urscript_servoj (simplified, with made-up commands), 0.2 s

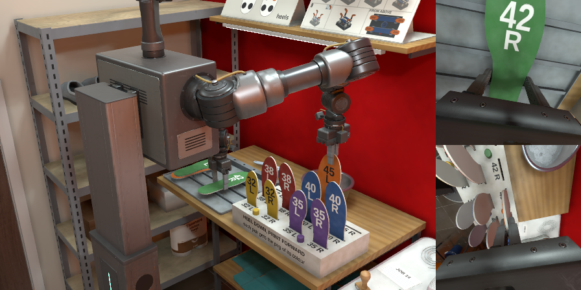R joints 106 29 -125 96 -61 11 -110, 550 -258 1033, 0 0 -100, 100 -6 0, 4. L joints 72 27 -122 82 -48 -11 -42, 487 257 779, 1 0 -100, -14 -99 0, 71. Torso joints 860. Base. Camera -682 -1155 1722, 59 71 -39, 76 -65 -4
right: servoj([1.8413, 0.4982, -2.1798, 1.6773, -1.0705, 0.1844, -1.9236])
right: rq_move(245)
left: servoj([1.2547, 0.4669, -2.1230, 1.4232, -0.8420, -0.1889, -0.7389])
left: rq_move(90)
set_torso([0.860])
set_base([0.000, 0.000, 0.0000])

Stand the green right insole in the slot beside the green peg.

right: servoj([1.8173, 0.4941, -2.1857, 1.6691, -1.0544, 0.1658, -1.9251])
right: rq_move(254)
left: servoj([1.2977, 0.5160, -2.1185, 1.5377, -0.8223, -0.2442, -0.7444])
left: rq_move(108)
set_base([0.000, 0.000, 0.0003])
